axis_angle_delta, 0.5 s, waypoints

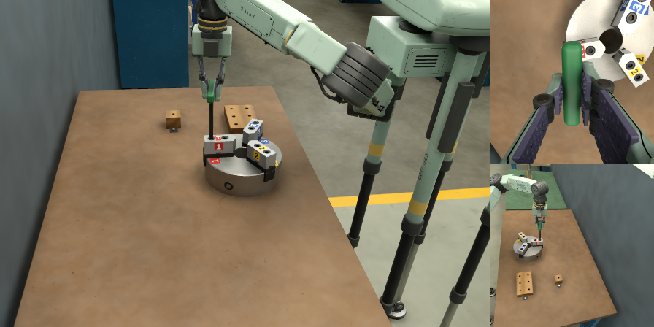R 632 1 1067, 0 0 -100, -98 18 0, 17. Base. Camera 745 1013 1544, -16 -82 -55, -99 16 5

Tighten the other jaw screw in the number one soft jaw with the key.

position: -0.2 0.0 0.0; rotation: 0.00 0.00 1.00 65.9; gripper: 0.0
base: 0.0 0.0 0.0
